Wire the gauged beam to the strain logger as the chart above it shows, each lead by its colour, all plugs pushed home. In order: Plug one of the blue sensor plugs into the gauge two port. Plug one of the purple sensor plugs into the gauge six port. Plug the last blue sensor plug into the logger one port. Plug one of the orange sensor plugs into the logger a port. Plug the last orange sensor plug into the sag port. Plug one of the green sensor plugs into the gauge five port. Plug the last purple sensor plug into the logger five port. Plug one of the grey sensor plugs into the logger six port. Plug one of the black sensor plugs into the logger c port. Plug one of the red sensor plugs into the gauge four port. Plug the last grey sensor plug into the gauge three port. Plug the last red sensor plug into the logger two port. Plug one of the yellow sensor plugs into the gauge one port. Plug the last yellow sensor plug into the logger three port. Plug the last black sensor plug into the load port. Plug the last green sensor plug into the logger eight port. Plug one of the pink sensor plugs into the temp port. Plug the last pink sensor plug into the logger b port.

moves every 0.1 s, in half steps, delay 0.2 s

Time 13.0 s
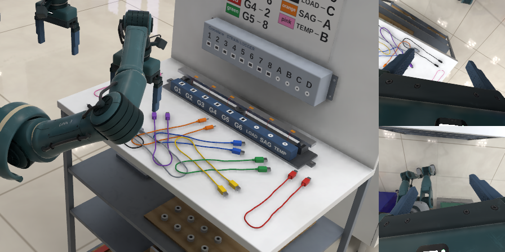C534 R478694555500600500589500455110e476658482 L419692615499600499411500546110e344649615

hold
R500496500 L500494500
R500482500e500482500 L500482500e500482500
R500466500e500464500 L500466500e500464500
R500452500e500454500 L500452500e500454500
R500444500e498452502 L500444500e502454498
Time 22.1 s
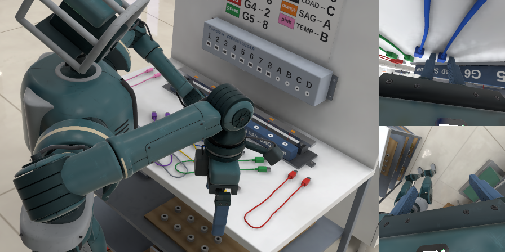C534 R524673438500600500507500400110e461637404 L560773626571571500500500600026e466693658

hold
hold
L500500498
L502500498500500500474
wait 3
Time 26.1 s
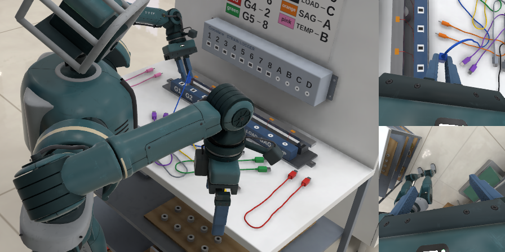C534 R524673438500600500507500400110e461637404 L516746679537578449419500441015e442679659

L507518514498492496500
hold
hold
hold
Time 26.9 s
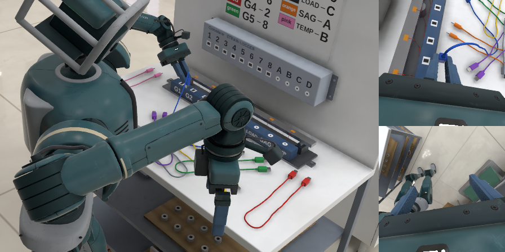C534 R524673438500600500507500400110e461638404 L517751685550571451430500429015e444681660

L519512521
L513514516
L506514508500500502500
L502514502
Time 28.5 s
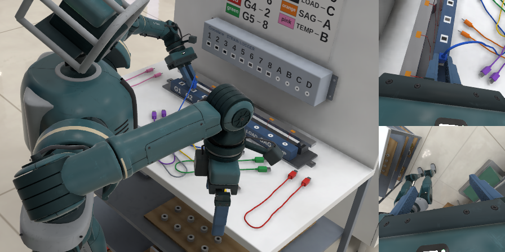C534 R524673438500600500507500400110e461637404 L523758691550571450430499429015e460688659

L498520500
L498522500
L500522500
hold
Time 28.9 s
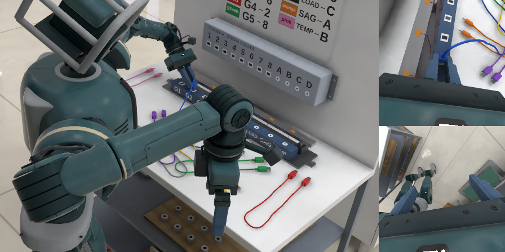C534 R524673438500600500507500400110e461637404 L523759691551570449430499429015e461690659

hold
hold
L498506500500500502511
L498502500
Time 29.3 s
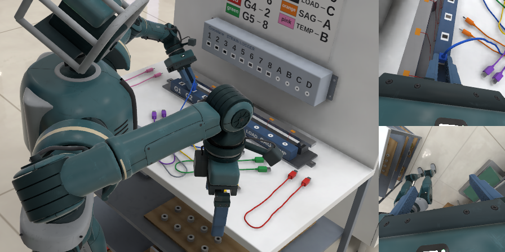C534 R524673438500600500507500400110e461637404 L523760691550570449430499429015e462691659

L500496500
L500494500
hold
hold
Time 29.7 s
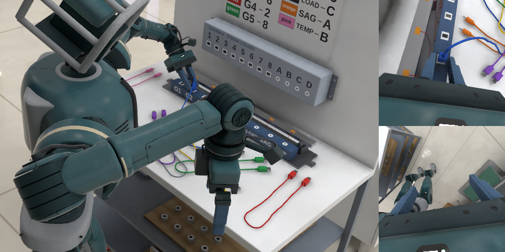C534 R524673438500600500507500400110e461637404 L522760691550570449430499429026e461690659

hold
hold
hold
L490486510
L479472519
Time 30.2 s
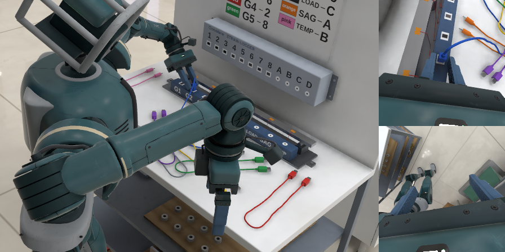C534 R524673438500600500507500400110e461637404 L522760691550570449430499429026e461690659

L465454519502502502500
L456446510504504504500
L456458490515510515500
L461478473527516527500
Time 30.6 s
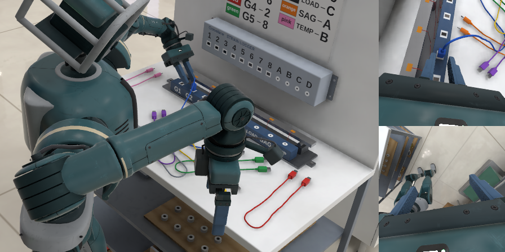C534 R524673438500600500507500400110e461637404 L518755694549571449429499429026e458687659

L471488463539522531500
L474494459543524532500
L478500455545524530500e452488494
L480504453545524530500
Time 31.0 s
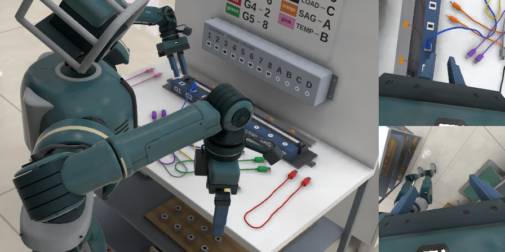C534 R524673438500600500507500400110e461637404 L510748689532586459422498437026e442680659

L484508453547522528500
L484510451547522526500
L486512450547524522500
L488516450549524522524
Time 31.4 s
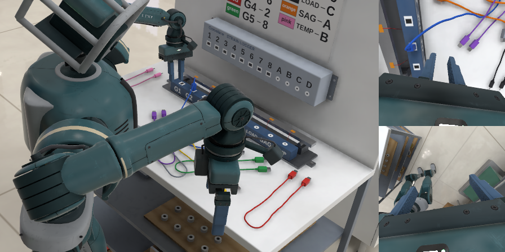C534 R524673438500600500507500400110e461637404 L506749679506599487413499451026e434677658

L490518450549524518500
L492520450551524516500
L492524454551522514500
L494528456550522512500
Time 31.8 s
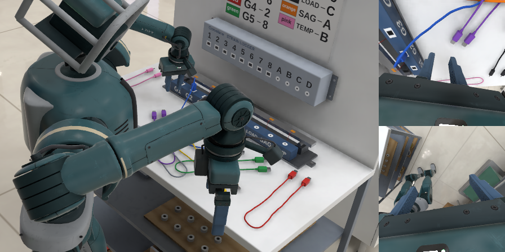C534 R524673438500600500507500400110e461637404 L503752668492597522406499467035e435675658

L495532462546522510500
L495534468542520506500
L497536480532514503500
L500534490520508501500
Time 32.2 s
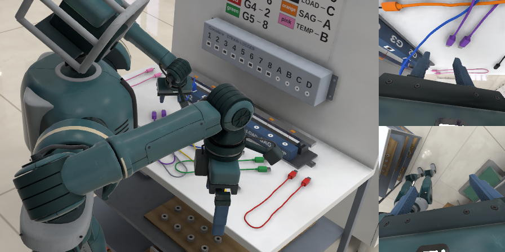C534 R524673438500600500507500400110e461637404 L501758659490582557401499483050e446680660

L500522496
hold
hold
hold
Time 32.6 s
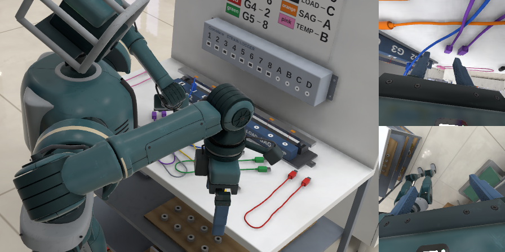C534 R524673438500600500507500400110e461637404 L501764656494571570400500491050e455687660

L490500510500502500500
L483500521
L479500527500502502500
L481500525500502500500
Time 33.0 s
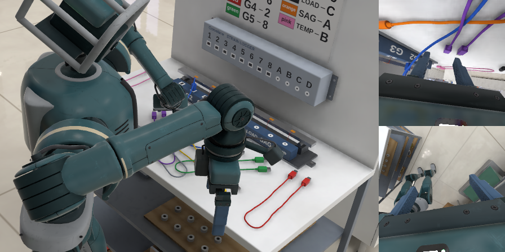C534 R525673438500600500507500400110e461637404 L499765657494571570400500491050e454686660

L487500515500502500500
hold
L500500500
hold
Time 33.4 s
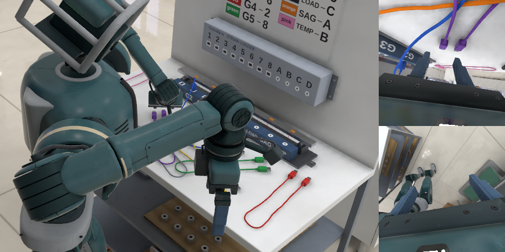C534 R524673438500600500507500400110e461637404 L496765661495571570400500493050e449683660

L502502502500500500475
L502512506
L502522508
L502528506
L502528502
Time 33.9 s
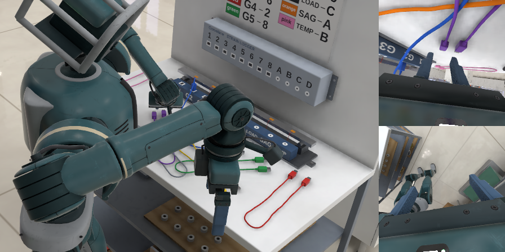C534 R524673438500600500507500400110e461637404 L496766662495571570400500493032e449683660

L500524500
L500520500
L500514500
L500508500
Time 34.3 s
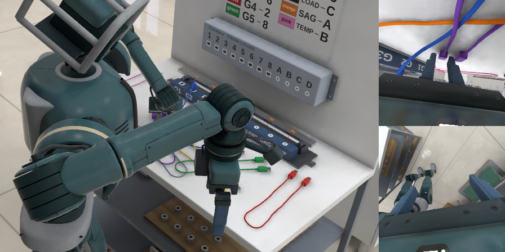C534 R524673438500600500507500400110e461637404 L496772663494571570400500493025e452685660

L500504500
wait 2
L500500500
L502500500500500500475
hold
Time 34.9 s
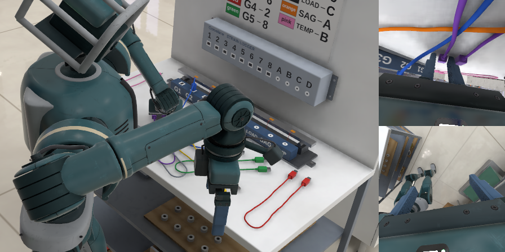C534 R524673438500600500507500400110e461637404 L497773663495571571400500493025e453686660

hold
L500500502
L500496502
L500480500
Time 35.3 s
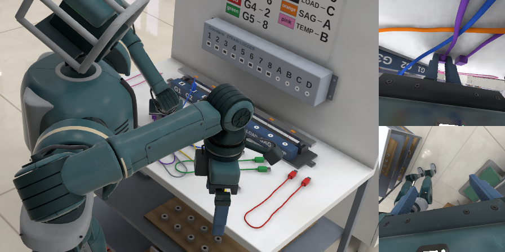C534 R524673438500600500507500400110e461637404 L497773663495571571400500493015e453687660

L502458498
L512436492496496498500
L525424485488494498500
L541426474474488497500
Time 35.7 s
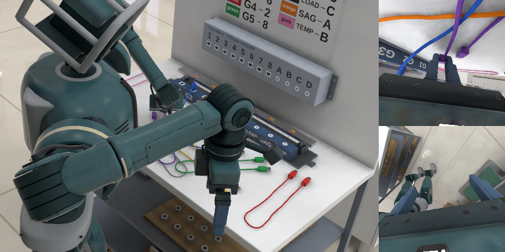C534 R524673438500600500507500400110e461637404 L497767663495571570400500492015e451685660

L555436468462482495500
L563448466454478494500
L569458463452478490500
L571468461449478486500
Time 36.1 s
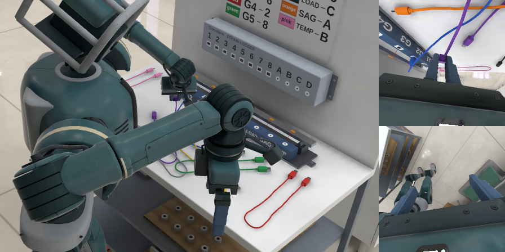C534 R524673438500600500507500400110e461637404 L507752657490584553402500482015e448681660

L571472461449478484500
L573478463449478482500
L573482465451478480500
L571486467451476478500
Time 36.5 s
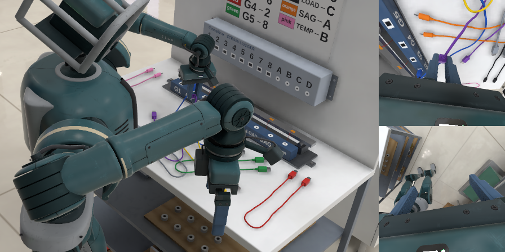C534 R524673438500600500507500400110e461637404 L522745649494598517406500466015e453682660

L569490469451476476500
L571494471453476472500
L569500475453478470500
L565506482455478468500
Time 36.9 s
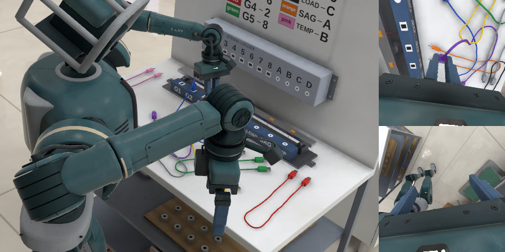C534 R524673438500600500507500400110e461637404 L538742642510598482414499449015e456683660

L562512488457476466500
L554520500461476467500
L544528512467480469500
L535536521479488479500
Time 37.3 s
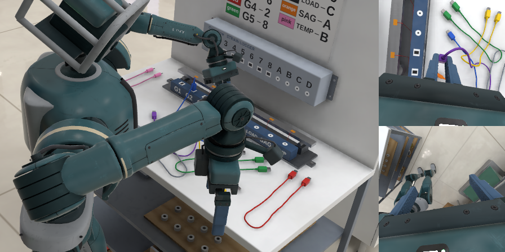C534 R524673438500600500507500400110e461637404 L551744638537582456424500435015e457684660

L523536523492494492500e522510499
L513522514498498498500
L504506504
L498504498
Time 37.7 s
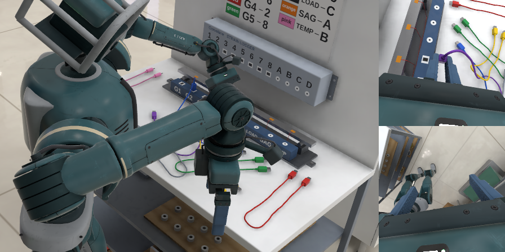C534 R524673438500600500507500400110e461637404 L558751643550571450430500429015e459687659

hold
hold
L512502506502500504500
L522504511504500506500
L527510519504500506500
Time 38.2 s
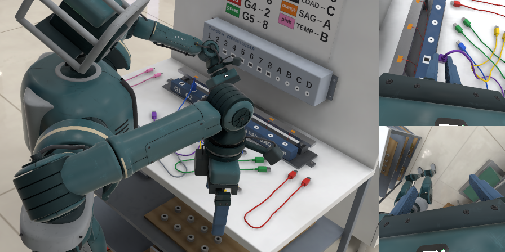C534 R524673438500600500507500400110e461637404 L558751643550571450430500429015e460687659

L525516523504500506500
L521518519504500506500
L515518513
L508516508502500502500
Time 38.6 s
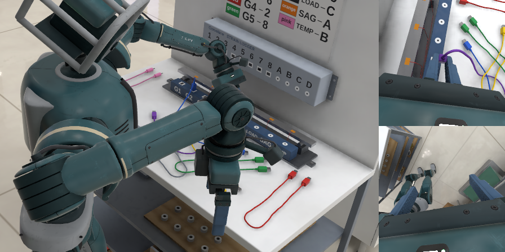C534 R524673438500600500507500400110e461637404 L563753646547574452429499429015e467689658

L502514502
L500512500
L500512500
L500512500
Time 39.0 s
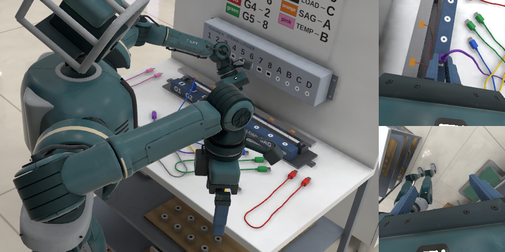C534 R524673438500600500507500400110e461637404 L565757648545576453429499429015e470691657

L500510500
hold
hold
L500508500
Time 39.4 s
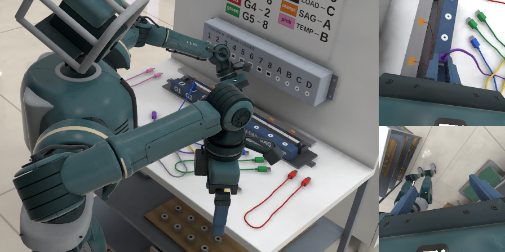C534 R524673438500600500507500400110e461637404 L565758648546576453429499429015e471692657

L500510500
hold
hold
hold
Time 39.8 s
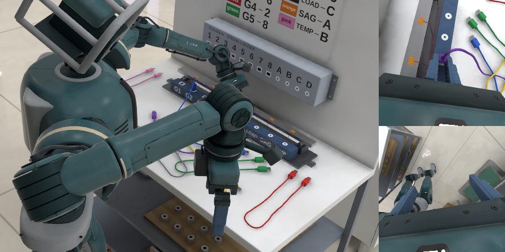C534 R524673438500600500507500400110e461637404 L565759648546575453429499429015e471692657

L500510500
L500514498
L500516498
L500520498
L500524500
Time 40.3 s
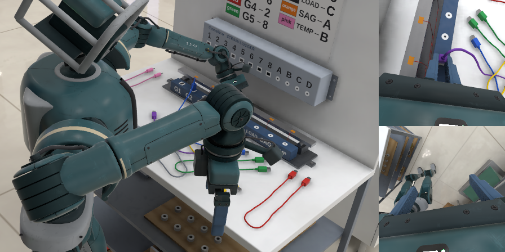C534 R524673438500600500507500400110e461637404 L565759648546575453430499429015e471692657

L500526500
hold
hold
L500510500502500502511
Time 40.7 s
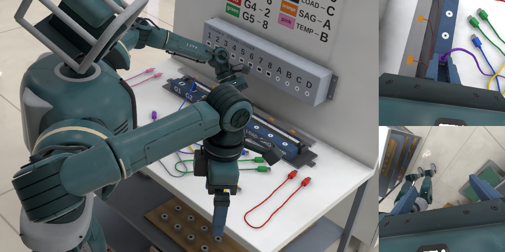C534 R524673438500600500507500400110e461637404 L565761648546575453429499429015e471693656

L500502500
hold
L500494500
hold
hold
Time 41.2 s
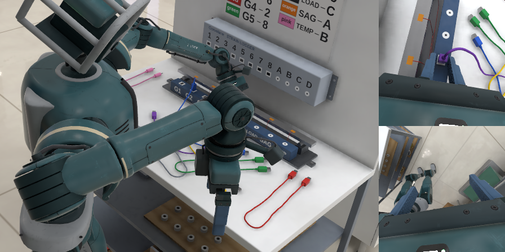C534 R525673438500600500507500400110e461637404 L565761648546576453429499429026e471693656

hold
hold
L500500500
hold
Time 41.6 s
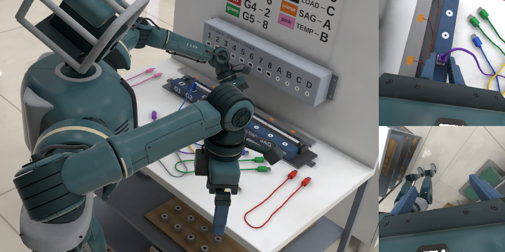C534 R524673438500600500507500400110e461637404 L565761648546576453429499429026e471693656

hold
L490486508
L479468517
L465446517
L456436504500496500500
L455446474500480500500
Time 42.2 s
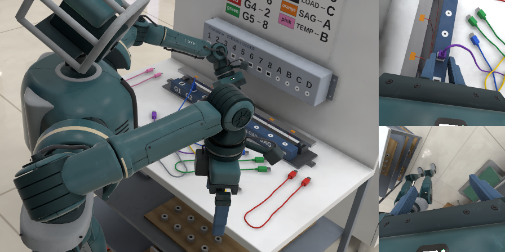C534 R524673438500600500507500400110e461637404 L562757650546576454430499429026e469691657

L460468443500464500500
L475488429500460498500
L491502428498464498500
L504512436498470498500
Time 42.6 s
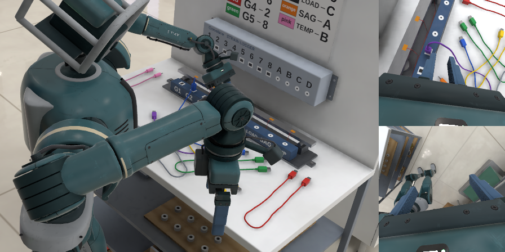C534 R524673438500600500507500400110e461637404 L554747643553576463443500418026e454683660

L508516444498472498524
L508518450498474498500
L508520454498476500500
L512524454498478500500
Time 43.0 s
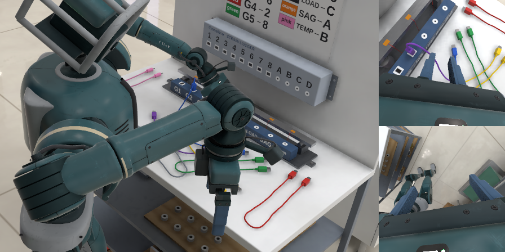C534 R524673438500600500507500400110e461637404 L554749630561575475463500407033e450682660

L514532453500476500500
L516540455500476498500
L519544461500476498500
L517544473500480498500
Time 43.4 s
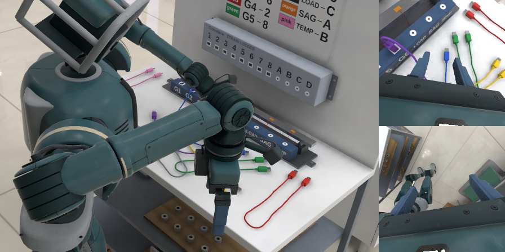C534 R524673438500600500507500400110e461637404 L556755620564575486479500402050e456686660

L515540485500488498500
L508526496e518510495
L502508498500498500500
hold
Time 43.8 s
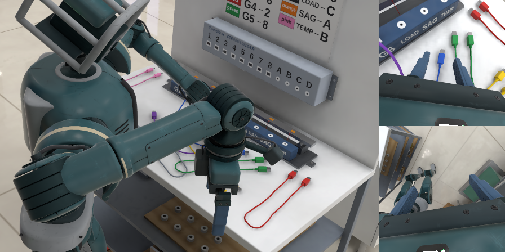C534 R524673438500600500507500400110e461637404 L560764615566574493490500401050e465693658

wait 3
L500500502
hold
L500500502
hold
hold
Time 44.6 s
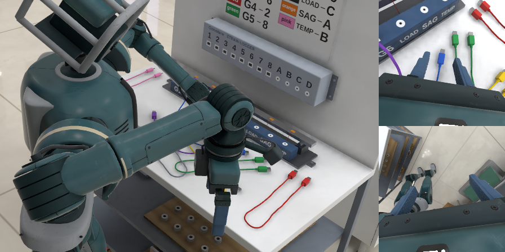C534 R524673438500600500507500400110e461637404 L560765615566574494490500400050e466693658

hold
L508512498500500500476
L514526493
L512532494
L504530498
L500522500
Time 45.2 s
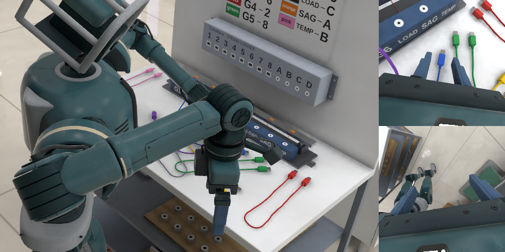C534 R524673438500600500507500400110e461637404 L561767614567574494490500400038e467695657

L498518500
L500514500
L500510500
hold
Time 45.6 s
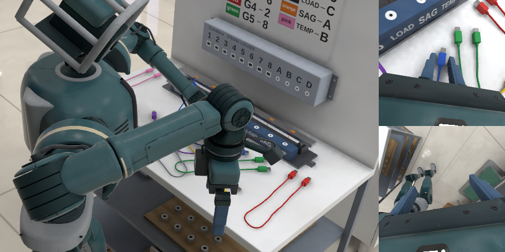C534 R524673438500600500507500400110e461637404 L561772614566574494490500400026e469697656

L500502500
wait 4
L500502498
hold
hold
hold
L500500500498500500474
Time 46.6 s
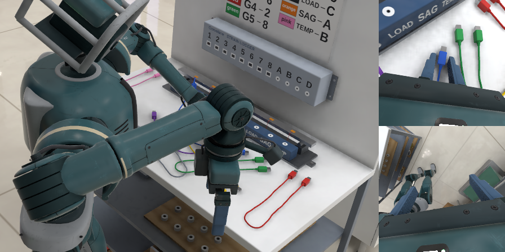C534 R524673438500600500507500400110e461637404 L561774614567574494491500400026e469698656

hold
hold
L500500500
hold
hold
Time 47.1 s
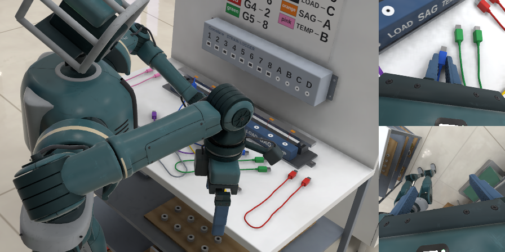C534 R524673438500600500507500400110e461637404 L561774614567574493491499400015e469698656

L500480500
L500456500
L500428506500496500500
L499412514500492500500
L485410541500482500500
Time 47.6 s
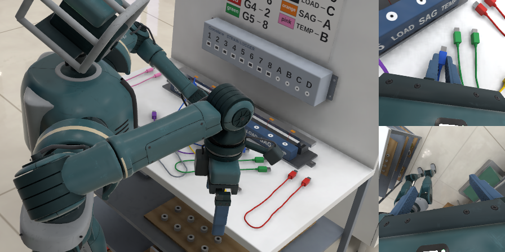C534 R524673438500600500507500400110e461637404 L561769614567574493491499400015e468696657

L468418565500474500500
L455432584500470500500
L447444592500470500500
L444454598500470500500
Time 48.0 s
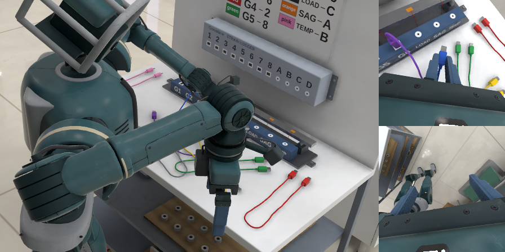C534 R524673438500600500507500400110e461637404 L558751622567574501503499400015e460688659

L444460600500470500500e422460497
L444466600500472500500
L442468602500472500500
L442472604500472502500
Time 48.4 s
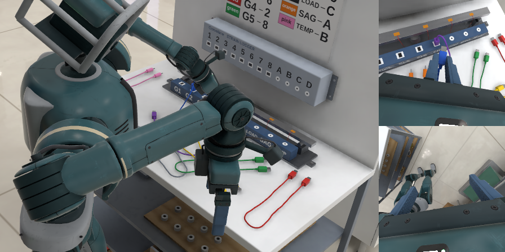C534 R524673438500600500507500400110e461637404 L547741642565574516525499403015e443678660

L446474606500472502500
L448476608502472500500
L448478608502472500500e461486485
L452478610500472500500
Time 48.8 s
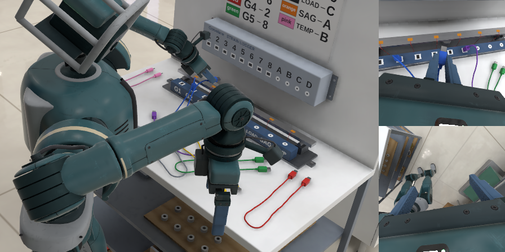C534 R524673438500600500507500400110e461637404 L535734665560575529544499410015e430671656

L458480612500472500500
L470484609500474500500
L482486599500476500500
L499492576500484500500
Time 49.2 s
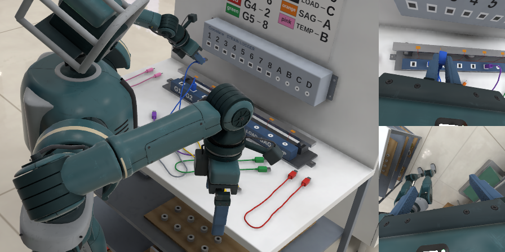C534 R524673438500600500507500400110e461637404 L525730688553574541561499421015e424668654

L510494554502492500500
L511498528502496500500
L502498510
hold
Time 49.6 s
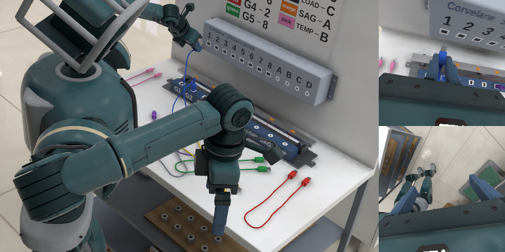C534 R524673438500600500507500400110e461637404 L524728705548574547570499429015e428669655

hold
hold
hold
hold
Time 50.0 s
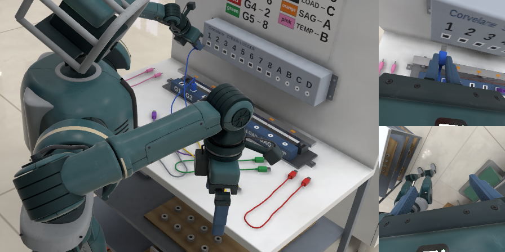C534 R524673438500600500507500400110e461637404 L524728706547574548571500430015e428669656

L510502510
L521504519498502498500
L521504521
L515502515
L508498510
